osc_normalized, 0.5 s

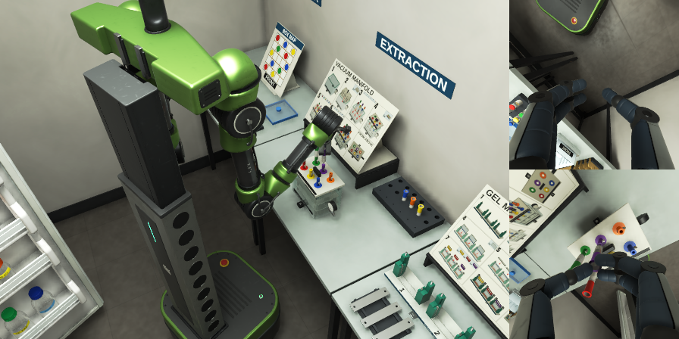R 452 -228 1062, 10 9 -99, -75 -65 -14, 3, tips 0 -10 129, 12 9 130, -12 11 130. L 203 482 946, 7 -12 -99, -50 86 -14, 22, tips 0 20 146, 12 -19 146, -12 -18 146. Base. Camera -482 -950 2148, 45 54 -71, 72 -69 -7

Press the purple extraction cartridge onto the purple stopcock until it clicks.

[-0.005, 0.006, -0.117, 0.010, -0.021, 0.001, 1.00, 0.000, -0.006, 0.006, 0.000, 0.000, 0.000, 0.000, 0.000, 0.000, 0.000, 0.000, 0.000, 0.000, 0.000, 0.000, 0.65, 0.000, 0.000, 0.000, 0.000, 0.000, 0.000, 0.000, 0.000, 0.000, 0.000, 0.000, 0.000]
